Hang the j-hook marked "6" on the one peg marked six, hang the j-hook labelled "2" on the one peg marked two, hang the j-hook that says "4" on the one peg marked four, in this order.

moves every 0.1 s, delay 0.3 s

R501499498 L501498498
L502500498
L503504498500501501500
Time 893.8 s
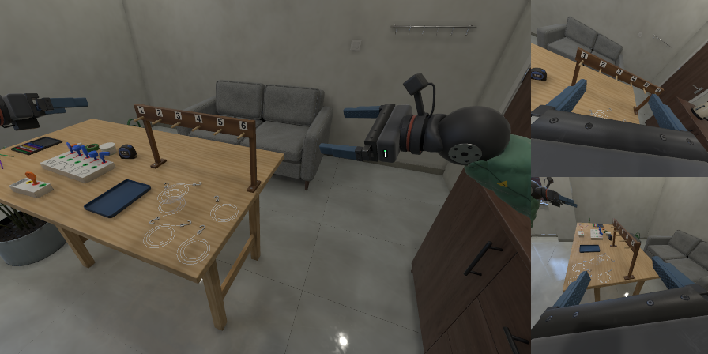C533 R535547368426521564555465576110e670596277 L377544404547520586587474458110e336636286

L505513498498503503500
L509523497497504504500
L513534496496506506500
L516543495495507507460
L517549494494508508460
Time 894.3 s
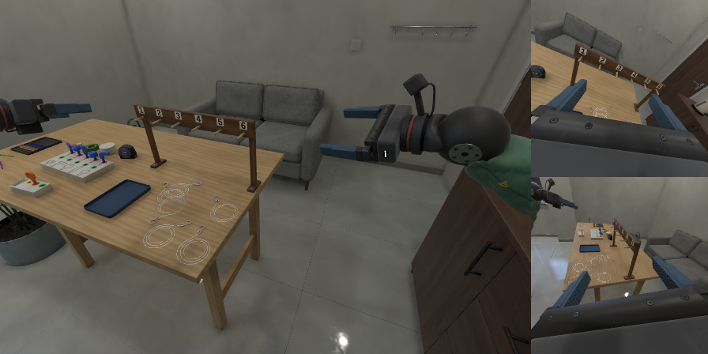C533 R535547368426521564555465576110e670596277 L378549403549523584586475456110e336636284

L518553493494510509460
L519555493494510510460
L519555493494510510469
L519554493495510510500
L519555494495511510500
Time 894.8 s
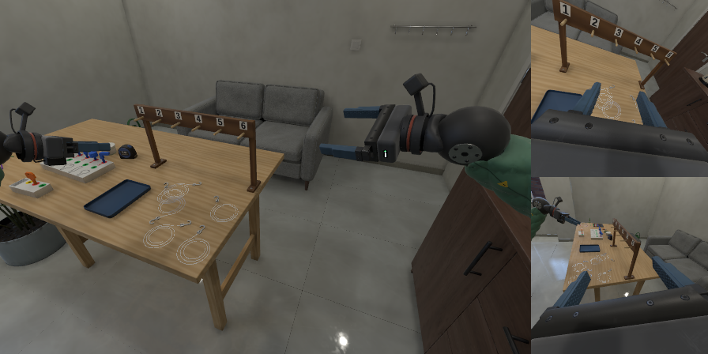C533 R535547368426521564555465576110e670595277 L388578401557540572582484444044e339644273

L518554494495511510500
L518554493496511511500
L517552493496510511500
L517552493496510510500
L514544495497509509500
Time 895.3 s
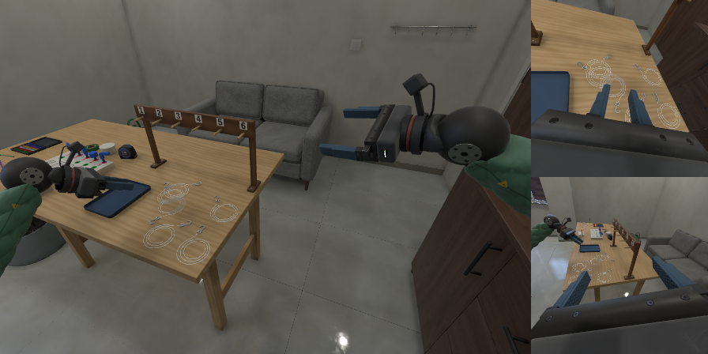C533 R535547368426521564555465576110e670596277 L398608398560556556571493430033e338645264

L512537495498508507500
L509526496498506505500
L506515497499503503500
L503507498500502502500
hold
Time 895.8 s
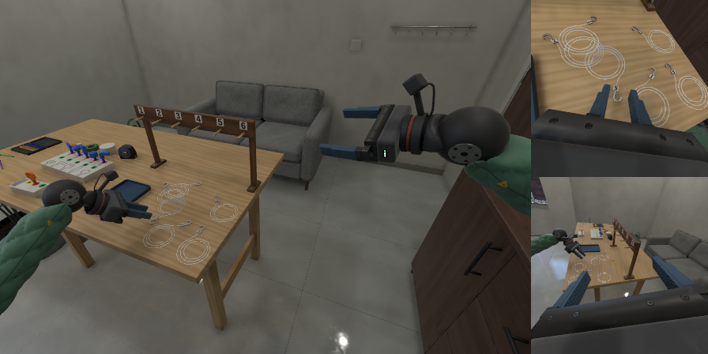C533 R535547368426521564555465576110e670595277 L404630396559567544561499421033e337644261

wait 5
L501497498
hold
L501497498
hold
hold
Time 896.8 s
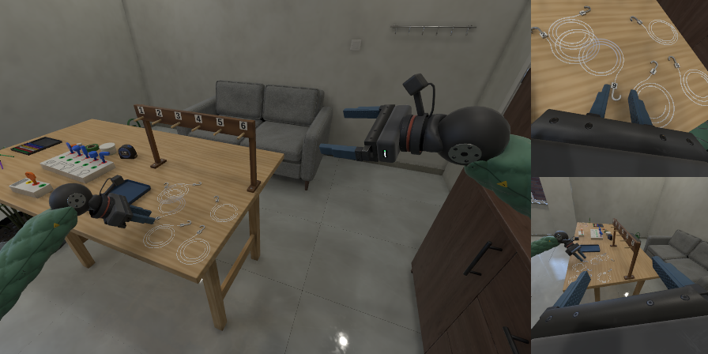C533 R535547368426521564555465576110e670596277 L405633395559569543559500419033e336643261

hold
L501501501
L502504502499501501500
L503507503
L502507502
L501505501e504505503
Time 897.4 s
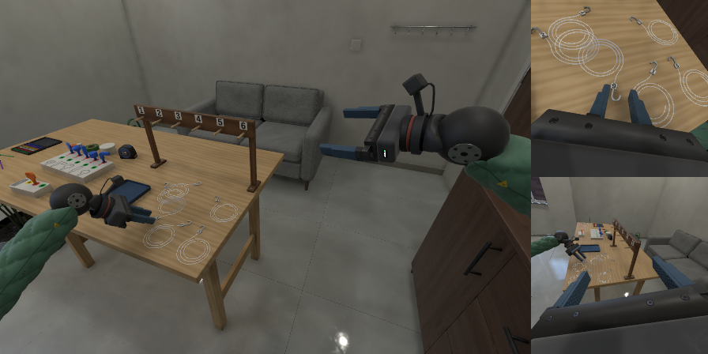C533 R534547368426521564555465576110e670596277 L406634396559569542558500419033e336643262

L501502499
L501500499
hold
L500499499500500500467
hold
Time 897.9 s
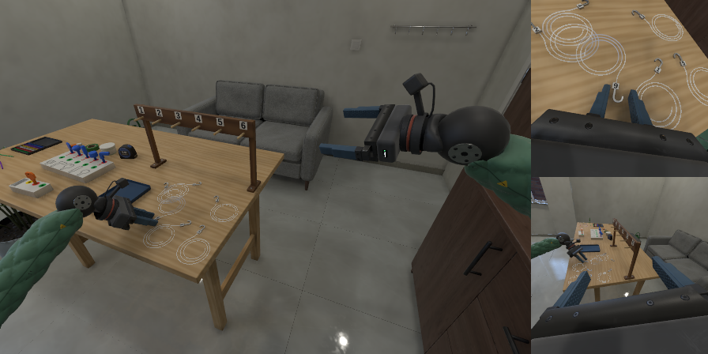C533 R534547368426521564555465576110e670596277 L406637397559570541558500418033e337644262

hold
L501499499
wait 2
L501498499
L502496499
L503492498
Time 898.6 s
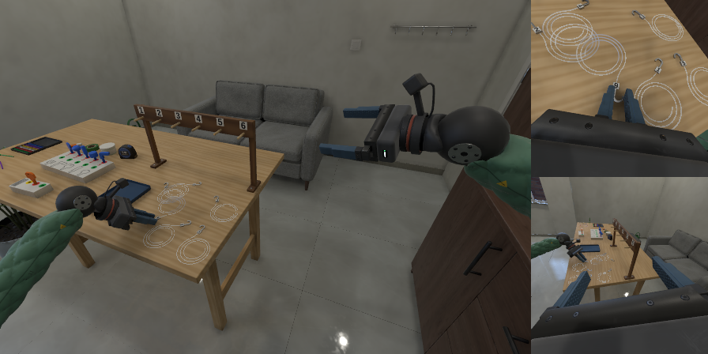C533 R534547368426521564555465576110e670596277 L406637397559570542558500419018e337644262

L507485496500498501500
L511479494499497502500
L515475493498496503500
L518475492497496503500
L514480493498496503500
L508487495
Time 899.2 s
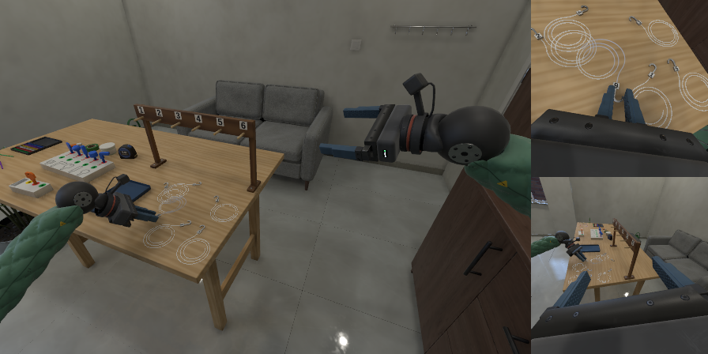C533 R535547368426521564555465576110e670595277 L409632395556571542560500420018e336642264

L504493497500499500500
hold
L501498499
hold
hold
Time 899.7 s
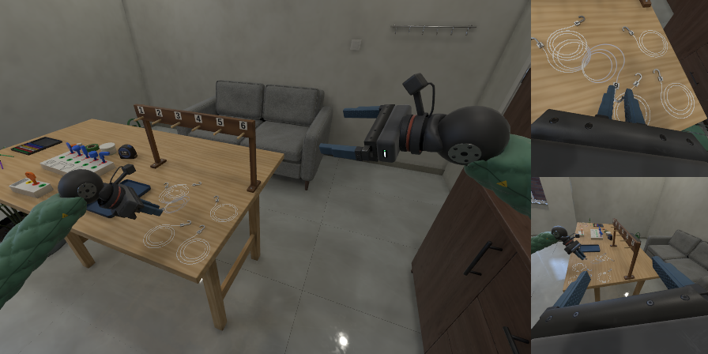C533 R534547368426521564555465576110e670595277 L415624393551574543564500424018e333638269

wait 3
R500497499 L500496499
R501492499e499495501 L500492499e501493504
R501486499e499488501 L501486499e501487504
R501480498e499483501 L501480498500500501500e500481504
R500476498e499481502 L500476498e499478505
R500472498e498478503 L500472499e499475506
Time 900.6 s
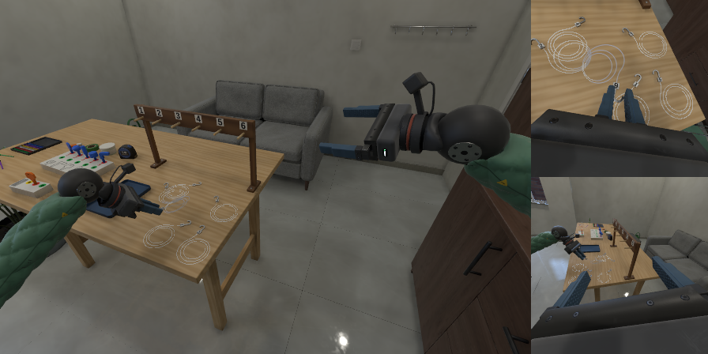C533 R534547368426521564555466576110e670595277 L415624393552574543564500424018e333638269

R501474499e499478502 L501473499e499476505
R501476499e499479501 L501475499e500477504
R501479498e499481501 L501478499e500479503
R500477498e499480501 L500477499e500478503
R501477498e499480501 L500477499e500478503
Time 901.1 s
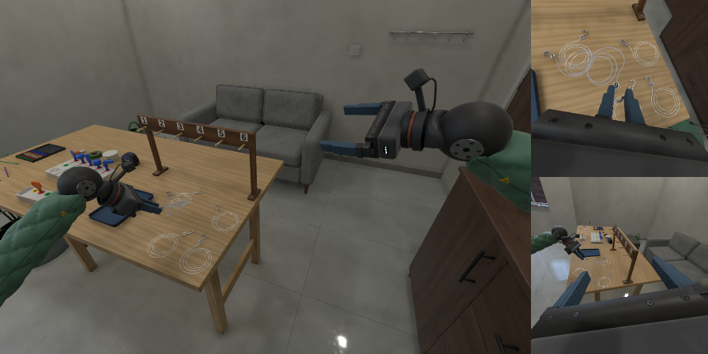C533 R534545368426521564555465576110e670595278 L415622393551575543564500424018e333637270

R501477498e499480501 L501476499e500477503
R501476498e499479501 L501476499e500477504
R500477499e499480502 L501477498e500478503
R500477499e499480502 L500477498e500478503
R501479498e499481501 L500478499e500478503
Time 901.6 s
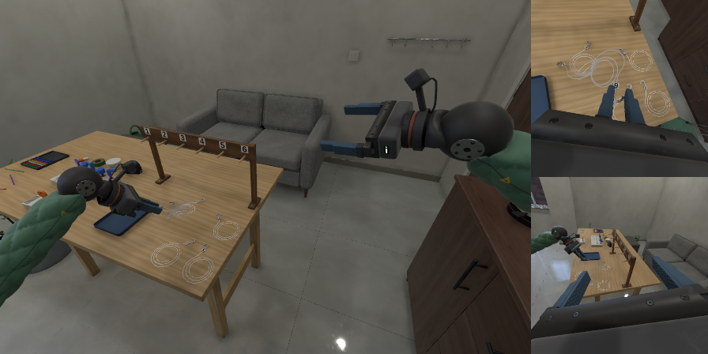C533 R535545368426521564555465576110e670594278 L415622393551574543564500424018e333636270

R501477498e499480501 L501477499e500478504
R501477498e499480501 L501476499e500477504
R501480498e499481500 L501479499e500478502
R501486498e499486498 L500486498e501482500
R501492499e499492500 L500492498
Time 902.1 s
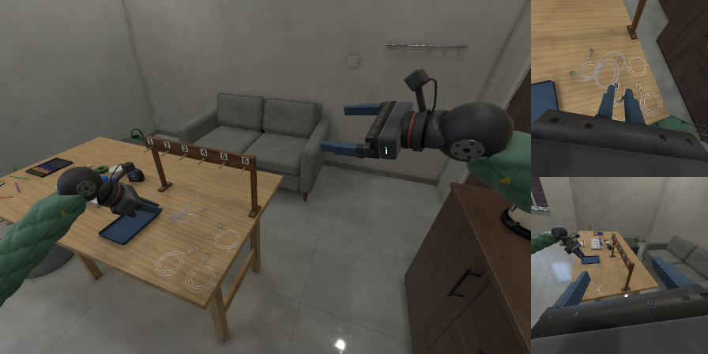C533 R534545368426521564555465576110e670593278 L415622393551575543564500424018e333636269

hold
L501498499
hold
hold
hold
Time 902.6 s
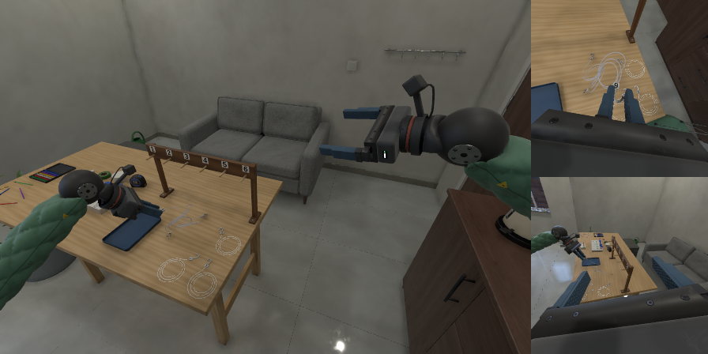C533 R534547368426521564555465576110e670596277 L415624393551575543564500424018e333638269

hold
hold
hold
L504498501499499500500
L508498503498498502500
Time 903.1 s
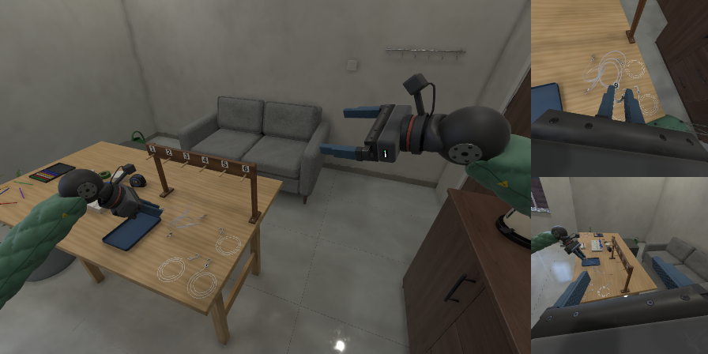C533 R535547368426521564555465576110e670595277 L415624393551575543564500424018e333638269

L515498507497497504500
L522497511495495506500
L525497513493494507500
R501498498 L525497514493494507500e495469549
L525497513494495506500e493461548
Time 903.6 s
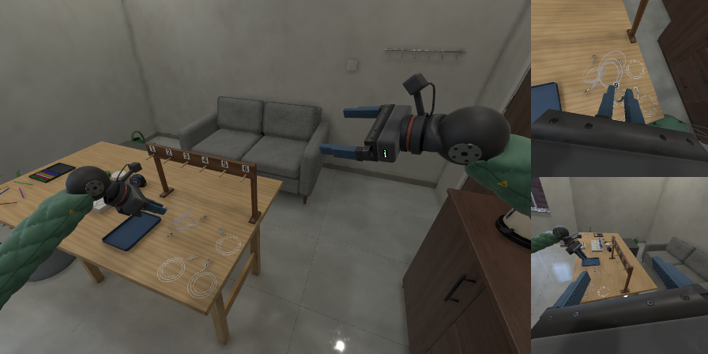C533 R535547368426521564555465576110e670595277 L418624395548577542566500425018e332635274

L523497511494495505500e500469546
L522497510494495505500
L522497510494495505500
L523497511493495505500
L525497512493494506500
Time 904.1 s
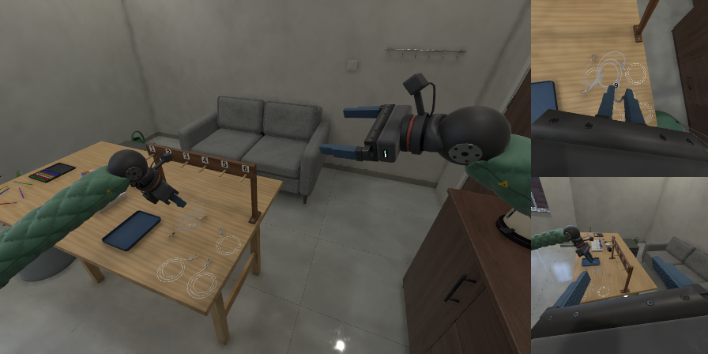C533 R534547368426521564555465576110e670595276 L432624403532588536575500434018e330617301

L529497514492494506500
L531497515491494507500
L535497517489492507500
L539496519488491508500
L540495519488491508500
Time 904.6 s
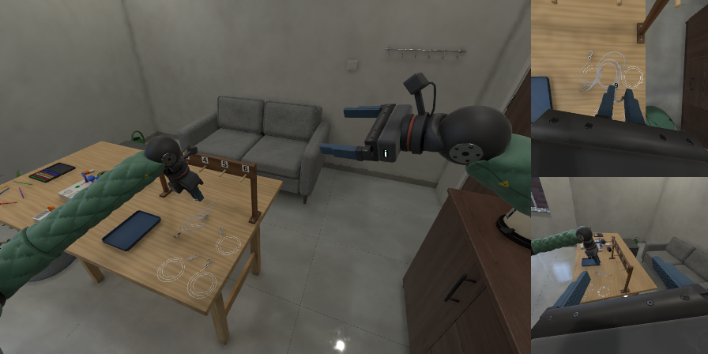C533 R534547368426521564555465576110e670595276 L444624409520594527581499441018e344621320

L537495517489492507500e553497544
L533495515490493505500e538481540
R499498497 L528495513491494504500e523470534
L521496510493495503500e518472528
L514497506496496502500e514482518
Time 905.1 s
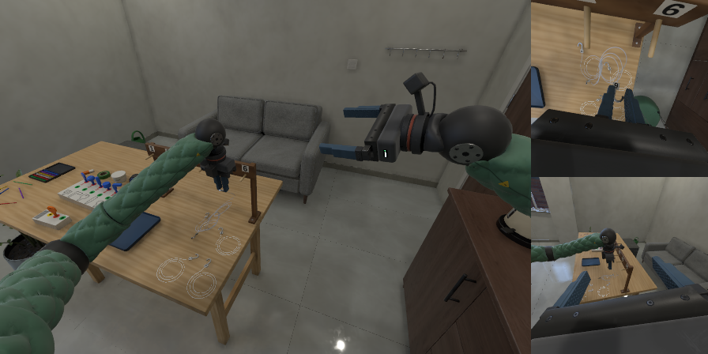C533 R534547367426521564555466576110e669595276 L465623419503600505590500455018e375621349

L508498503498498501500e510490511
L504498500e505491507
R500499499 Le502493505
L500498499
hold
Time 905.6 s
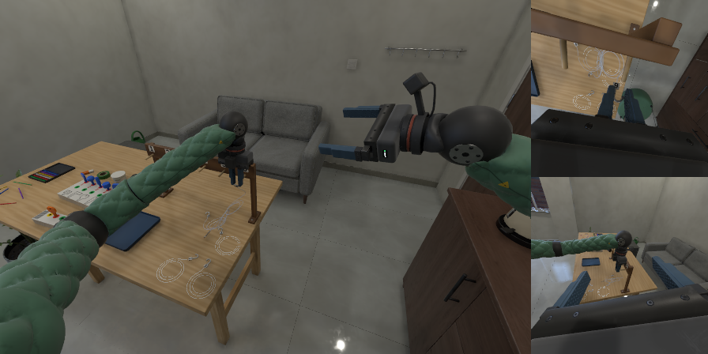C533 R534547367426521564555465576110e669595276 L474622424498600496592501462018e379610357

hold
hold
hold
hold
hold
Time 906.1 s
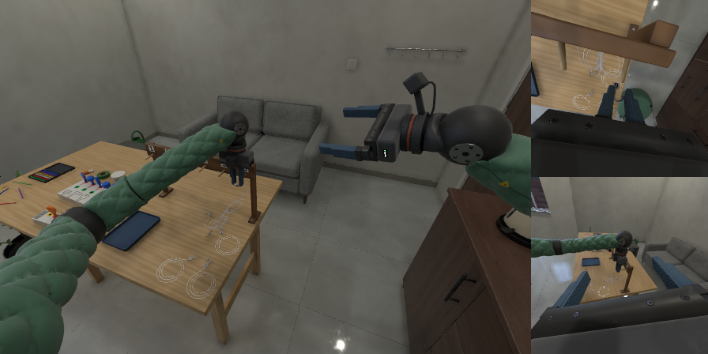C533 R534547367426521564555465576110e669595276 L474622424498600496592500462018e378609357

L499499498
hold
hold
hold
hold
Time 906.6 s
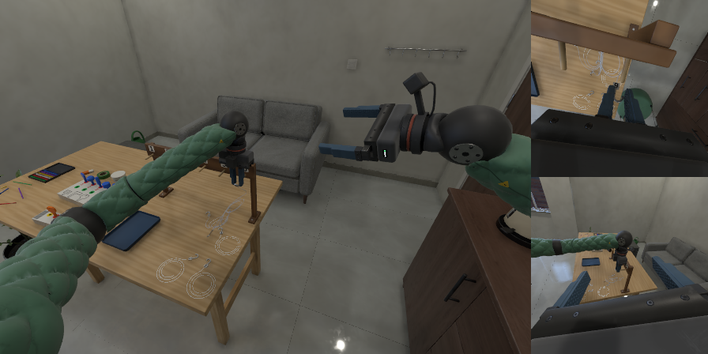C533 R534547367426521564555465576110e669595276 L474622424498600496592500462018e378609357

hold
hold
hold
hold
hold
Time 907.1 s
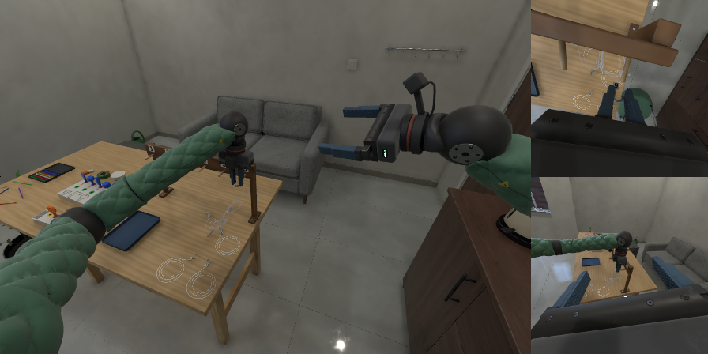C533 R534547367426521564555465576110e669595276 L474622424498600496592500462018e378609357

L498497499e501496502
L493497499500501499500e494490501
L485495499502502499500e483482498
L477495500503503498500e475478494
L468493501504504497500e465470489
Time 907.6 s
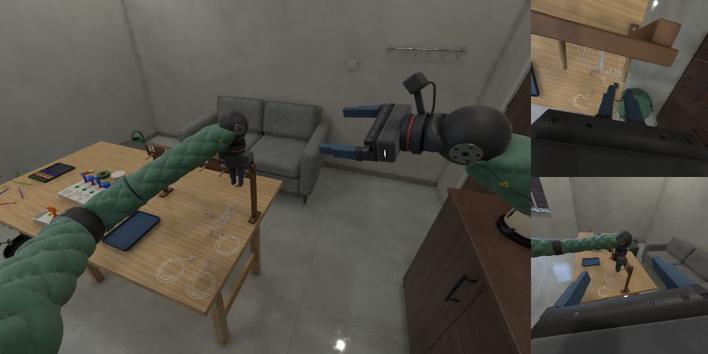C533 R534547367426521564555465576110e669595276 L473622424498600496592500462018e377609357

L463494501505506497500e461468484
L457496503506508496500e461475478
L456499504507509496500
L458503505507509496500
L458505507507510496500e473498474
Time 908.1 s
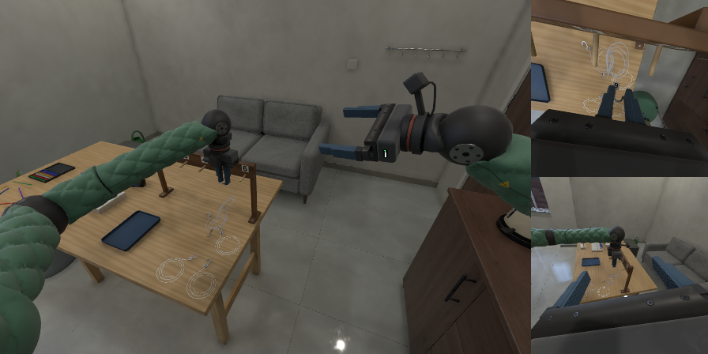C533 R534547367426521564555465576110e669595276 L460620425501600502590500455018e360594351

L459508507506511495500e475500473
L460511506506512495500
L461514505506512496500
L461519504506511496500
L463521503505511495500
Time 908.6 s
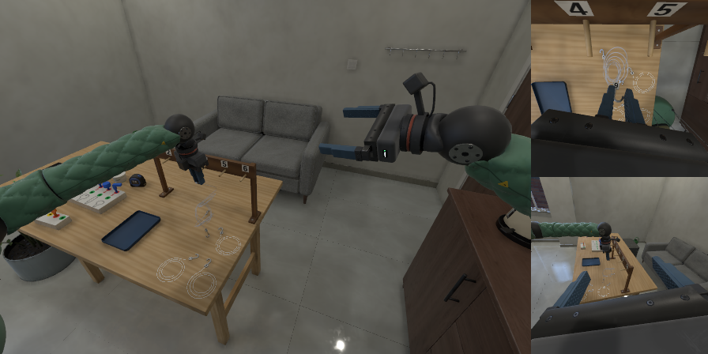C533 R534547368426521564555465576110e670595276 L435623429513598513578498438018e338588332

L465522502505511495500
L465525502504511495500
L465526501504511495500
L466527499504511496500
L468527497503510496500
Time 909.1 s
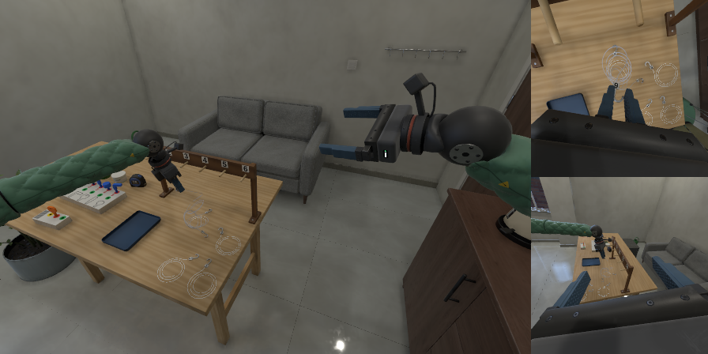C533 R534547368426521564555465576110e670595276 L415635432524595518563499422018e326583318

L470527497503509496500
L471525497503509496500
L476521496502508497500
L482516497501506498500
L488511498501504499500
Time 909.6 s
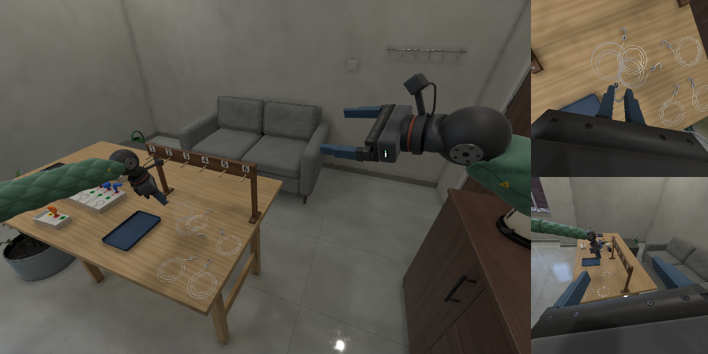C533 R534547368426521564555465576110e670595276 L397651432536592518547499412018e321579310

L493505498
L497501498501501500500
hold
hold
hold
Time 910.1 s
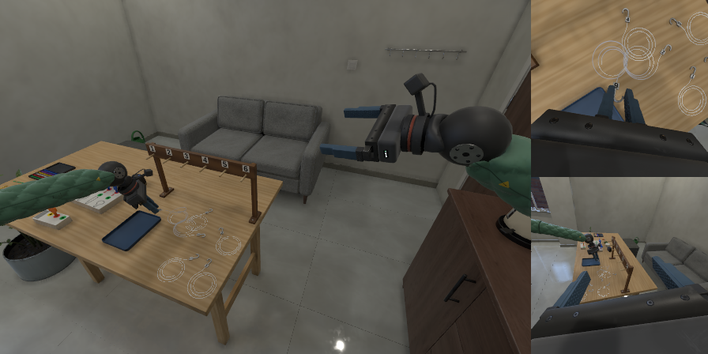C533 R535547368426521564555465576110e671595276 L389658432540590516539499408018e320579308

hold
hold
L502498499
hold
hold
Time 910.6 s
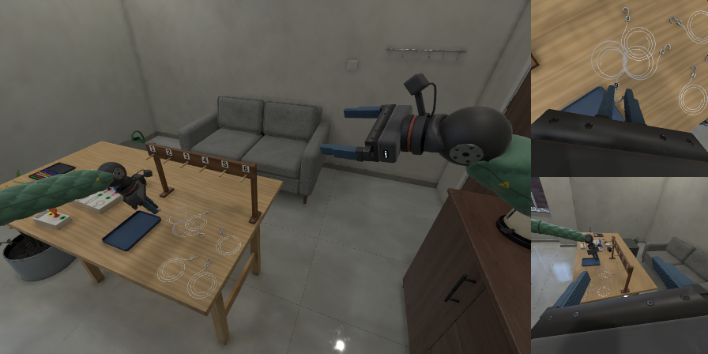C533 R535547368426521564555465576110e670595276 L389659432540590517539500408018e320579308

hold
hold
R499501499
R496504501499501500500
R490511505498502499500
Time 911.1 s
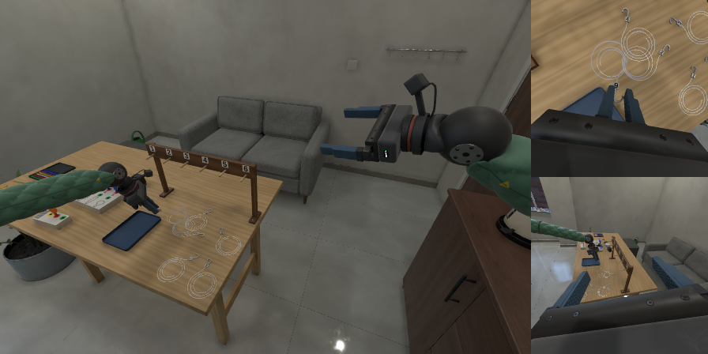C533 R535547368426521564555465576110e671595276 L389659432540590517539500408018e320579308

R484517508497502498500
R478525512496503498500
R473530515496503498500
R469534517495504498500
R468537517494505497500e467521530
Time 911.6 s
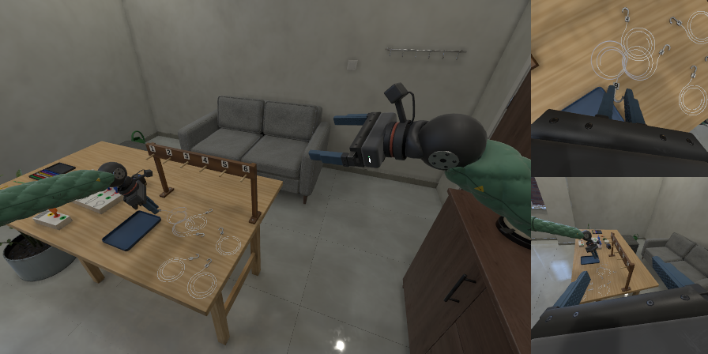C533 R529553371428524565557467576110e667598281 L389659432540590517539500408018e320580308

R466538518494505497500e464520530
R466537518494505498460e463521527
R465539518493505498460 L500497499500500500500
R467539518493505497460
R467538518494505497460 L501498499
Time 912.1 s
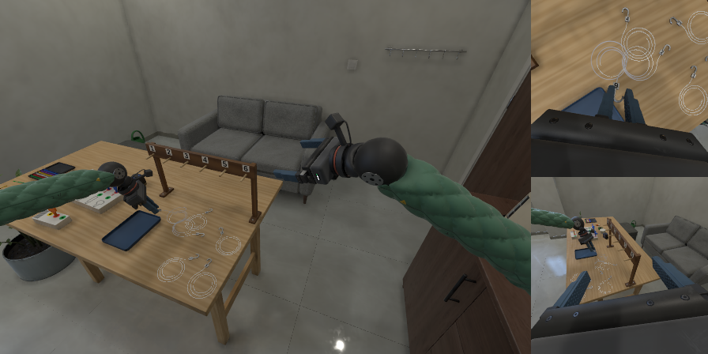C533 R512573382434534567561472574110e652609295 L390659432540590517539500408018e321579308

R466538519494506498460
R467537518494506498460e460517520
R466538518494505498460
R466538518494505498500
R465539518493506498500
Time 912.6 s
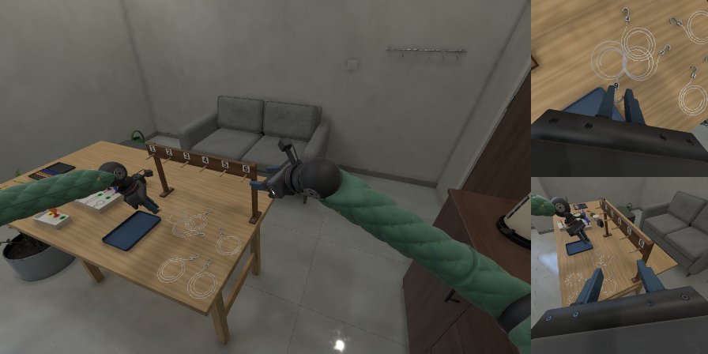C533 R493595393442545568567479571049e631621307 L390659432540590516539500408018e321579308

R467537518493506498500
R466538518494506499500
R466538519494506499500e456510512
R466538518494506498500e456507512
R466538518494506498500
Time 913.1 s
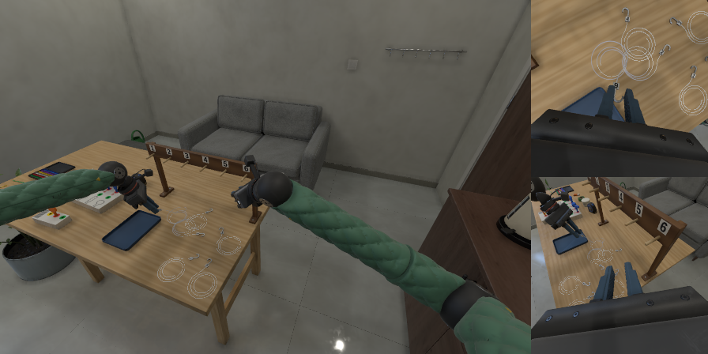C533 R475617404451556567574485566020e610629315 L390659431540590516539500408018e321579308

R467538518493505499500
R466537518493506499500
R467536518494506499500
R466537518494506499500
R467537518494506499500e449499507
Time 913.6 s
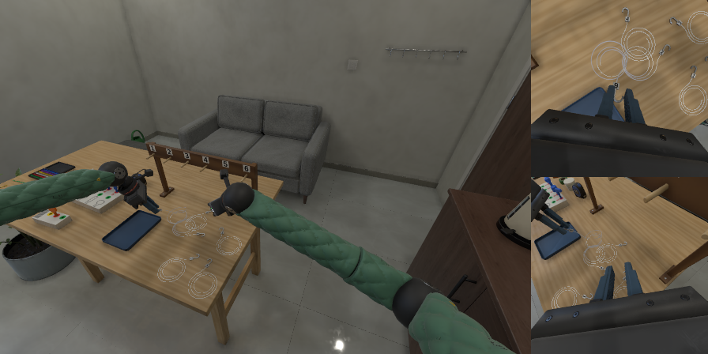C533 R454640416460566564580492559020e583636320 L390659431540590516539500408018e321579307

R466538517494506499500e455483516
R466537518494506500500e460466525
R470533517494506500500e460461525
R472530516494506499500e455466518
R478524512496505499500e458474512
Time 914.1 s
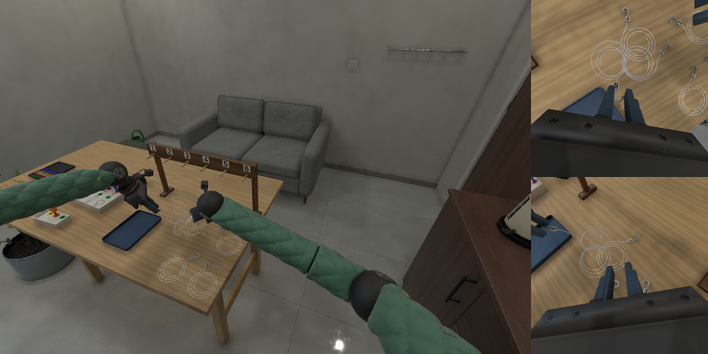C533 R438660425468573560586496551020e564634324 L391659431540590516539500408018e322579307

R484516508497503500500e465485505
R491509505 L501497498
R495504502499501500500
R499501501499501500500
hold
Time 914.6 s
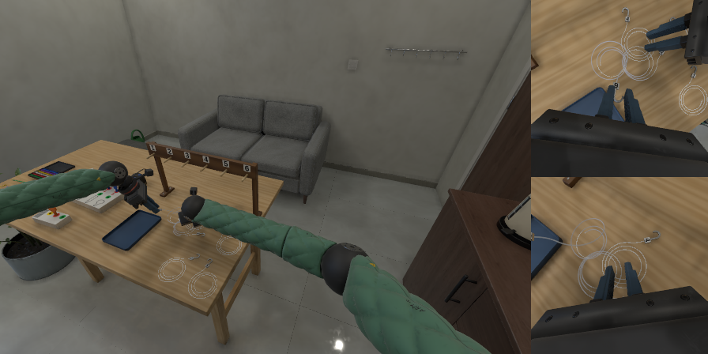C533 R425674433473578556590499544020e548619333 L391659431540590516539500408018e322579307

R500498499
hold
hold
hold
hold
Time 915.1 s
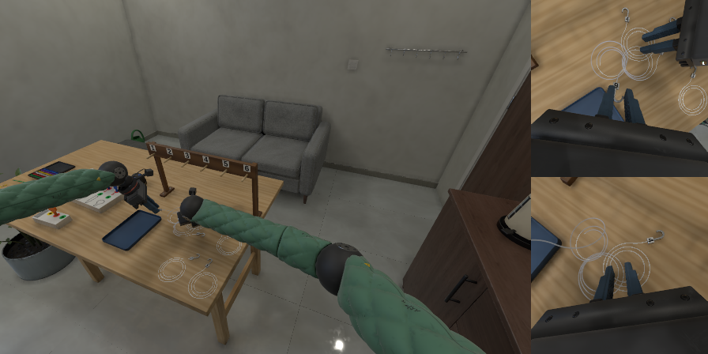C533 R424675434474579556590500543020e544619333 L391659431540590516539500408018e322579307

R501498498 L500498499
R502497497
R502496497
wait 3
R500500500
R499502501499500500500
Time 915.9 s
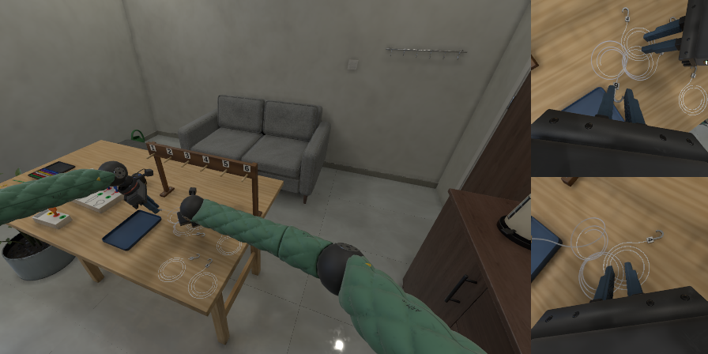C533 R424675433474579556590500543020e545619333 L391659431540590516539500408018e322579307

R498505503498501499500
R498507504498501499500
R499507503
R500506501499501500500
R500503499
hold
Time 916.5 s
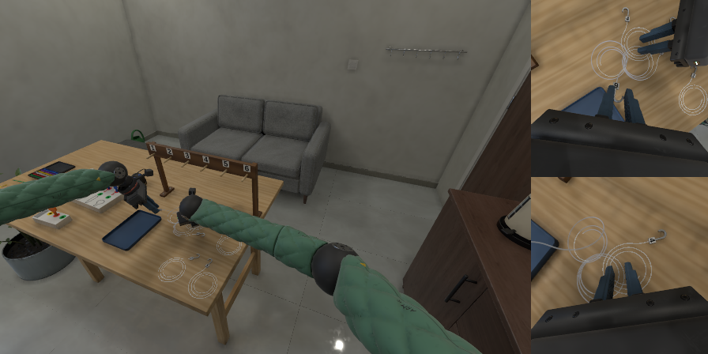C533 R423678435475580554591500542020e541619333 L391659431540590516539500408018e322579307

R501499499
R500499499500500500480
hold
L501498499
hold
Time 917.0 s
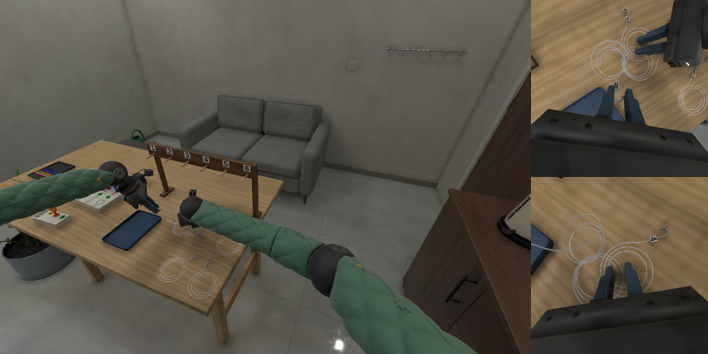C533 R423680436475581553591500542020e539619332 L391659431540590517539500408018e322579307

hold
hold
hold
L498497498
L495495497
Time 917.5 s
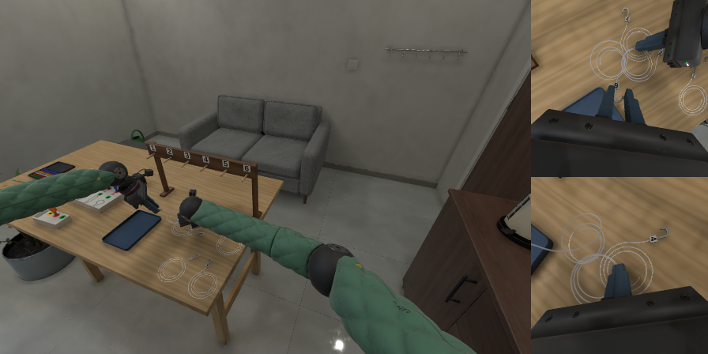C533 R423680436476581553591500542000e539619332 L391659431540590516539500408018e322579307

L489494497500499500500
L484492496500498500500
L479490495500497500500
L474488494500497501500
L469486493500497501500
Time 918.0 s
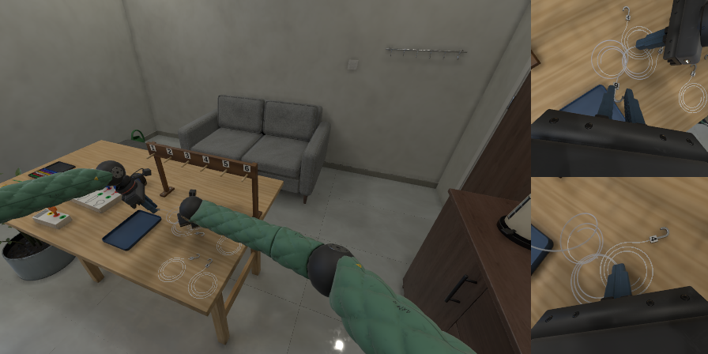C533 R423680436476581553591500542000e539619332 L388658431540590517539500408018e321577306

L466485492500496501500
L465486492499496500500
L464486492499496500500
L464485492500496501500
L464484492500496501500
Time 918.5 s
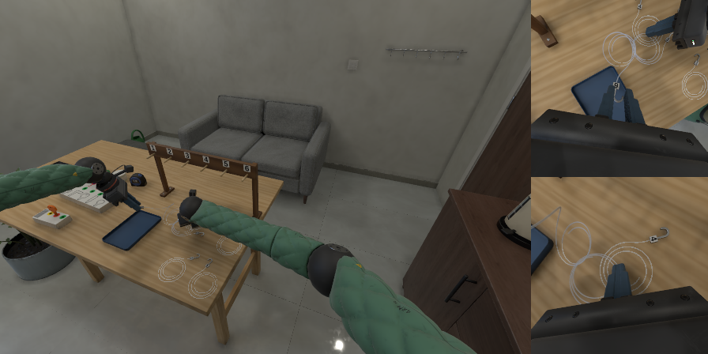C533 R423680436476581553591500542000e539619332 L372652428538591519545500411018e316565299

L464485492500496501500
L464485492500496501500
L465485493500496501500
L465485492500496501500
L464485492499496501500
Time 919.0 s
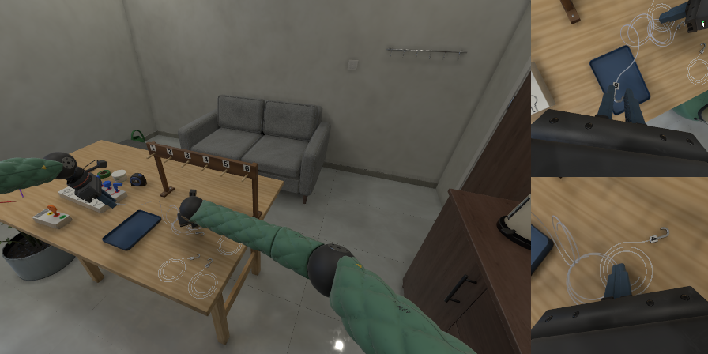C533 R423680436476581553591500542000e539619332 L354645425536591521551499414018e314555293

L462484492499496501500
L464485491500496501500
L464485492500496501500
L468486493500496501500
L472488493500497501500
